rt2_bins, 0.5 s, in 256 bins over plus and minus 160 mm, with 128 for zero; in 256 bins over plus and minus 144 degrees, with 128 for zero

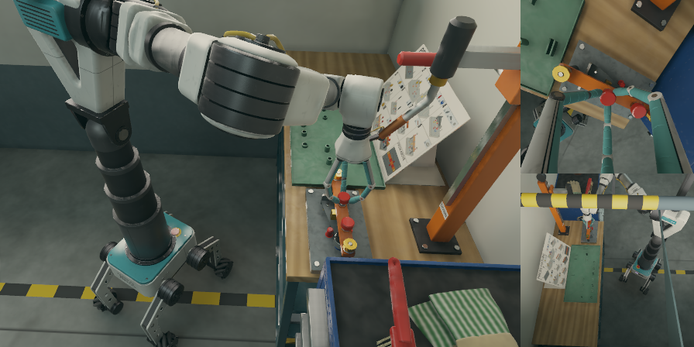R 181 -641 907, -2 -8 -100, -89 -44 6, 24, tips 0 -17 198, 17 10 198, -17 11 199. Base. Camera -421 -735 1583, 60 34 -72, 51 -86 2

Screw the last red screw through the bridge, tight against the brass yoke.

0 129 129 128 128 128 132 225 128 107 135 156 144 142 98 147 145 128 128 128
